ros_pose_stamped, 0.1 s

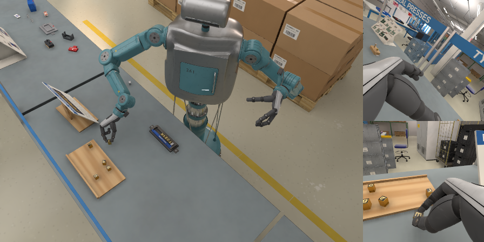R 506 -376 50, 58 20 -79, 33 -94 0, 3, tips 15 33 125, 16 60 126, 6 44 65. L 417 281 384, 39 -89 -25, -90 -42 8, 96, tips 15 12 123, 21 -106 124, 4 -106 125. Base. Camera 1203 133 1251, -60 -12 -79, -23 97 3
right_pose: {position: {x: 0.5061, y: -0.3762, z: 0.0496}, orientation: {x: -0.932, y: -0.158, z: -0.322, w: 0.055}}
right_gripper: {position: 0.0035}
right_thumb: {thumb_x: 0.0150, thumb_y: 0.0335, thumb_z: 0.1250}
right_index: {index_x: 0.0155, index_y: 0.0597, index_z: 0.1264}
right_middle: {middle_x: 0.0063, middle_y: 0.0442, middle_z: 0.0652}
left_pose: {position: {x: 0.4165, y: 0.2807, z: 0.3838}, orientation: {x: 0.678, y: -0.405, z: 0.500, w: 0.356}}
left_gripper: {position: 0.0960}
left_thumb: {thumb_x: 0.0151, thumb_y: 0.0119, thumb_z: 0.1231}
left_index: {index_x: 0.0212, index_y: -0.1056, index_z: 0.1243}
left_middle: {middle_x: 0.0041, middle_y: -0.1061, middle_z: 0.1253}
base: {forward: 0.0000, left: 0.0000, turn_left: 0.000}

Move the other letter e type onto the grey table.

right_pose: {position: {x: 0.5047, y: -0.3759, z: 0.0355}, orientation: {x: -0.933, y: -0.158, z: -0.320, w: 0.056}}
right_gripper: {position: 0.0000}
right_thumb: {thumb_x: 0.0161, thumb_y: 0.0436, thumb_z: 0.1219}
right_index: {index_x: 0.0169, index_y: 0.0506, index_z: 0.1238}
right_middle: {middle_x: 0.0062, middle_y: 0.0442, middle_z: 0.0650}
left_pose: {position: {x: 0.4167, y: 0.2807, z: 0.3838}, orientation: {x: 0.678, y: -0.405, z: 0.500, w: 0.356}}
base: {forward: -0.0001, left: 0.0002, turn_left: 0.000}
